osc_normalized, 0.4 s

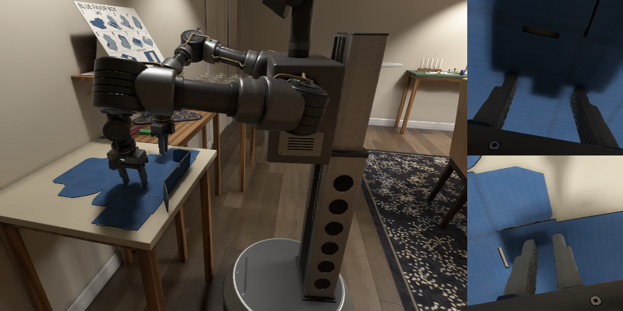R 528 -105 792, 6 3 -100, -14 -99 -4, 18. L 557 116 776, -3 -17 -98, 99 -17 0, 59. Base. Camera 173 867 1242, 7 -90 -43, -100 -8 1

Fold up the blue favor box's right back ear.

[0.192, -0.192, -0.089, -0.100, 0.072, 0.010, 0.74, 0.000, 0.000, 0.000, 0.000, 0.000, 0.000, -0.09, 0.000, 0.000, 0.000]
